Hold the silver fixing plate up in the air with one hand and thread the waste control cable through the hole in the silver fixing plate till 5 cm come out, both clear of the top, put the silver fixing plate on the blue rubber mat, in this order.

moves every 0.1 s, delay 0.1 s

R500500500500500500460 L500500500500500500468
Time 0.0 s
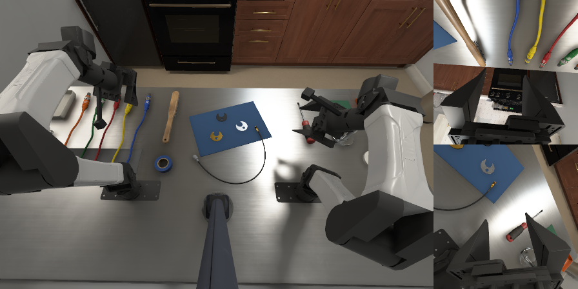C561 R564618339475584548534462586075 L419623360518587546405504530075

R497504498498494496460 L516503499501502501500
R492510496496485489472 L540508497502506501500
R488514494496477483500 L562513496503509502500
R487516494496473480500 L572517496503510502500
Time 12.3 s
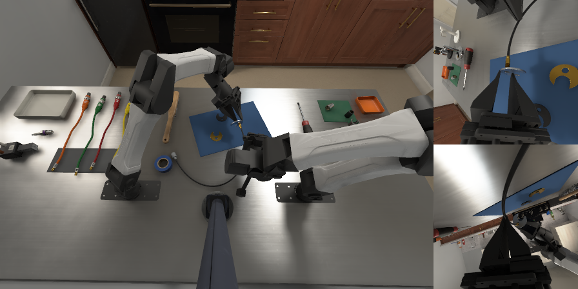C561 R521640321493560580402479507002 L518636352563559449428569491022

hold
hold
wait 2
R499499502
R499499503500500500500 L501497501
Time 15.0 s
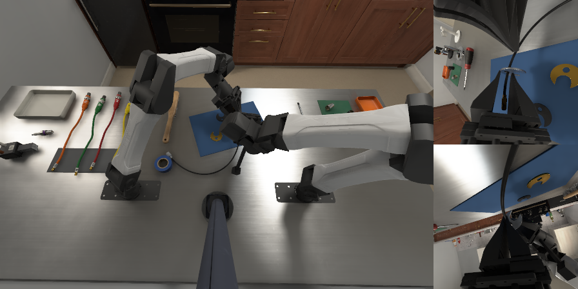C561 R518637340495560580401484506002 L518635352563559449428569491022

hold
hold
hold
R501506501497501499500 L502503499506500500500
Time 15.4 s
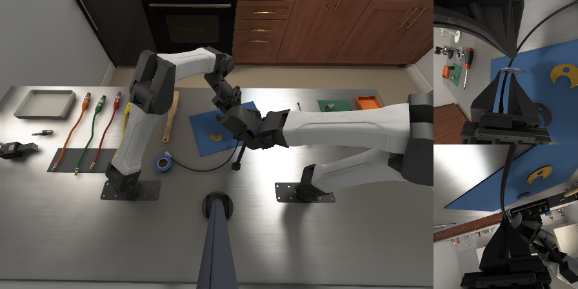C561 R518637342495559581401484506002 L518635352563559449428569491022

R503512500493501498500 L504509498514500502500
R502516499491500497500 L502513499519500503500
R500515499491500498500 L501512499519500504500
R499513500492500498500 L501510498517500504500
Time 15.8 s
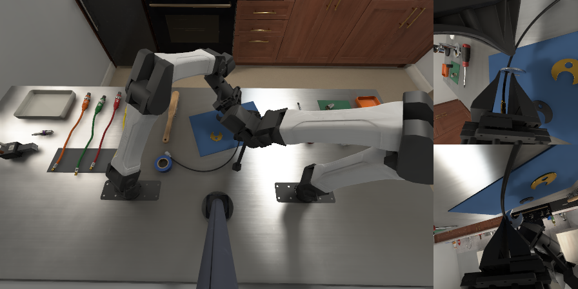C561 R519641341497565576401488507002 L519639352561568459427568502022

R499512500493500498500 L500509499515500504500
R498511501495500499500 L500508498512500503500
R497510502496500500500 L500507499510500502500
R498510501497500500500 L501506499507500501500
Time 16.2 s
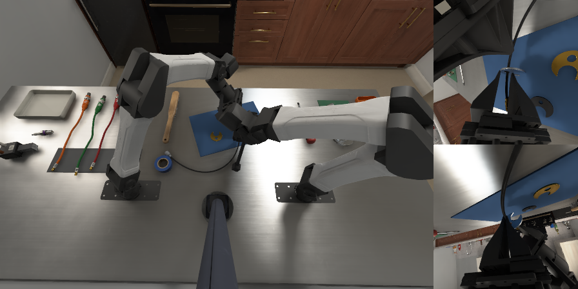C561 R518645341498571571401490508002 L519644352558577472423563513022

R501511500 L501505499
R501509500499500500500 L501504498
R501507500 L501503498501500500500
R500505500499500499500
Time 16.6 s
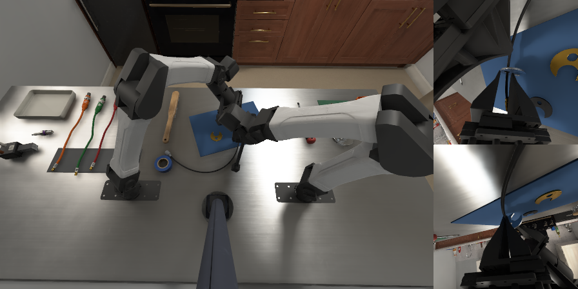C561 R518648342498572570401490508002 L519647352557578475422561516022

L502498499500500500500
hold
hold
L502496499500500500517
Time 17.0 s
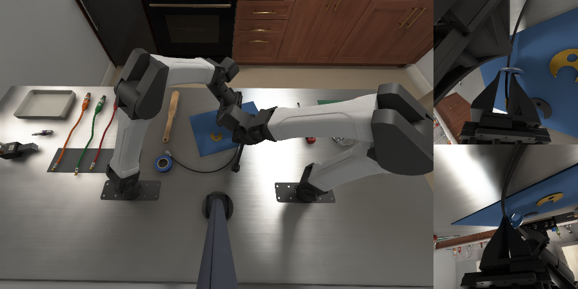C561 R518648342499572569401491508002 L519647352556579475422561516022

L502494499
L498489501500501499500
L494483504500501498500
L489477504
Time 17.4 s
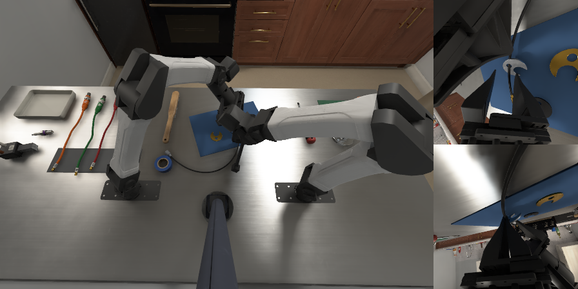C561 R518648342499572569401491508002 L518646352556579475422560516039

L484471507
L479466510503500500500
L477463512507501500500
R500503498500500500500 L475460513511502501500
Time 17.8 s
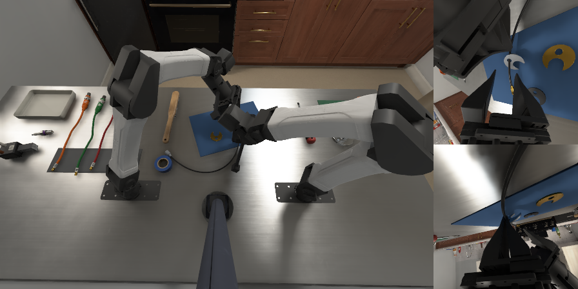C561 R518648342499572569401491508003 L513637355556579476422561517039

R500506496500501501500 L474459513515504502500
R501509496 L473458513517504502500
R500509496 L474460512517504502500
R499506497501500500500 L481471508512503502500
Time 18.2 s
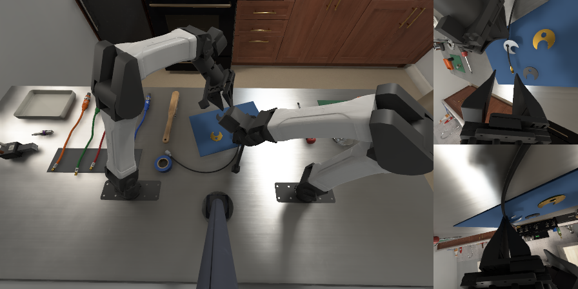C561 R518650340499572569401490509002 L504624359554583487422555531039

L489484505
hold
hold
hold
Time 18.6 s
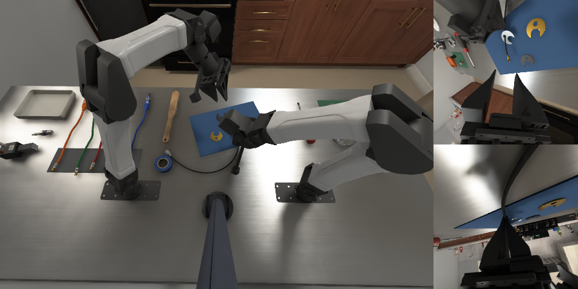C561 R518651340499572570401490509002 L501619360553585492422552536039

hold
hold
R500503499500500500528
hold
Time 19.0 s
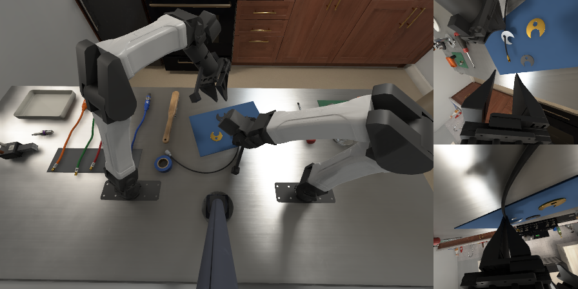C561 R518651340499572570401490509002 L501619360553585492422552536039

R499502498
hold
R500497499
R501488499500500501500
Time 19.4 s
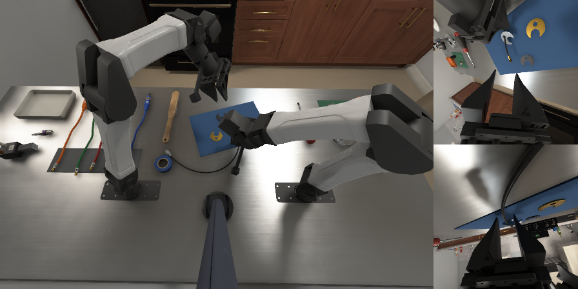C561 R518651340499572570401490509030 L501619360553585492422552536039

R501477498
R502468495
R510463495
R522461495
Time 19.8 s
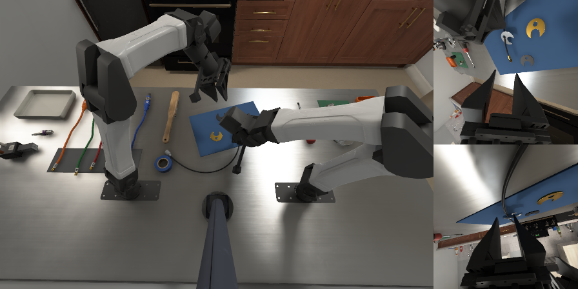C561 R519644339499572570401490509030 L501619360553585492422552536039

R531459497499499500500
R537457498
R534462498
R522475497
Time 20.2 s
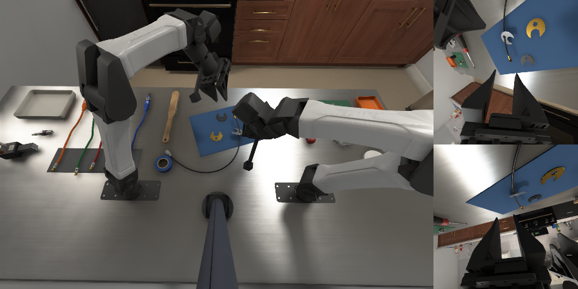C561 R530630338498572569401490508030 L501619360553585492422552536039

R510489498
R503496499500500500500
hold
hold
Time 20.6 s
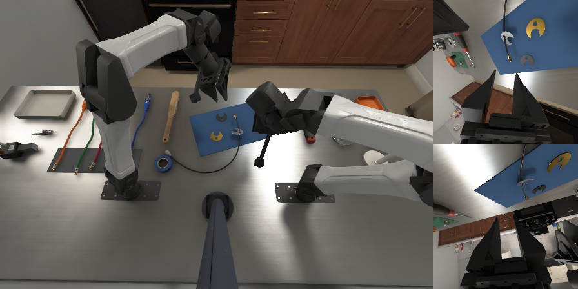C561 R533626337498572569401490508030 L501619360553585492422552536039

hold
hold
hold
hold
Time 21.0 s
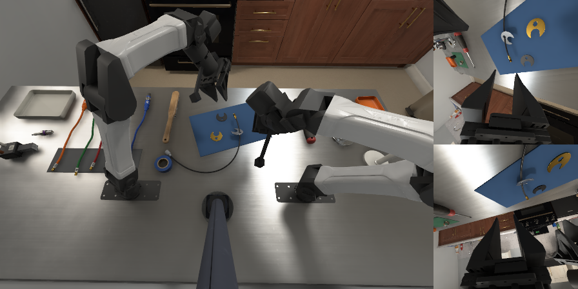C561 R533626337498572569401490508030 L501619360553585492422552536039

hold
hold
hold
hold
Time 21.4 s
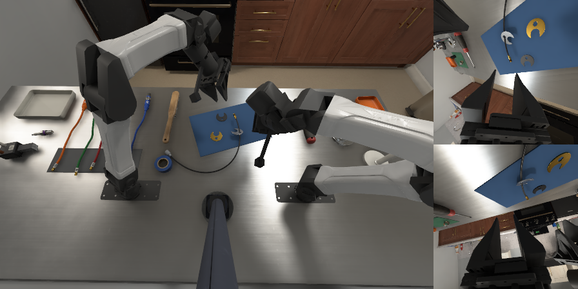C561 R533626337498572569401490508030 L501619360553585492422552536039

done
